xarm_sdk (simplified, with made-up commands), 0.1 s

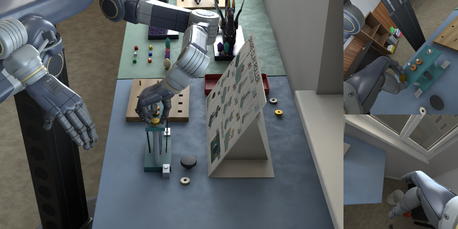R 362 -471 386, 0 0 -100, 100 0 0, 96, tips 15 -12 123, 21 106 124, 4 106 125, -13 107 122, -28 104 102. L 363 -96 181, 0 -1 -100, 98 18 0, 21, tips 17 -29 124, 24 -65 125, 7 -65 125, -10 -41 57, -22 -41 52. Base. Camera 1013 -1256 1100, -38 73 -56, 90 44 -3
right.set_servo_cartesian([361.7, -471.4, 386.2, -179.9, -0.1, 90.0])
right.set_gripper_position(850)
right.move_thumb(14.9, -12.0, 123.1)
right.move_index(21.1, 105.6, 124.2)
right.move_middle(3.9, 106.3, 125.3)
right.move_ring(-12.5, 106.7, 121.6)
right.move_little(-28.1, 104.4, 102.2)
left.set_servo_cartesian([363.2, -96.1, 181.4, 180.0, 0.3, 100.2])
left.set_gripper_position(183)
left.move_thumb(17.5, -29.3, 124.4)
left.move_index(23.8, -64.6, 125.2)
left.move_middle(6.8, -65.4, 125.3)
left.move_ring(-9.8, -40.8, 56.5)
left.move_little(-22.0, -41.2, 51.5)
base.move(0.0, 0.0, 0.0)

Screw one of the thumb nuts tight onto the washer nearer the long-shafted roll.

right.set_servo_cartesian([361.7, -471.9, 385.8, -179.9, -0.1, 90.0])
left.set_servo_cartesian([363.4, -97.7, 180.8, 180.0, 0.2, 117.2])
left.set_gripper_position(212)
left.move_thumb(17.0, -27.5, 124.0)
left.move_index(22.8, -65.8, 125.1)
left.move_middle(6.8, -67.2, 125.2)
left.move_ring(-9.9, -40.4, 56.3)
left.move_little(-21.7, -41.2, 52.0)
base.move(0.0, -0.2, 0.0)
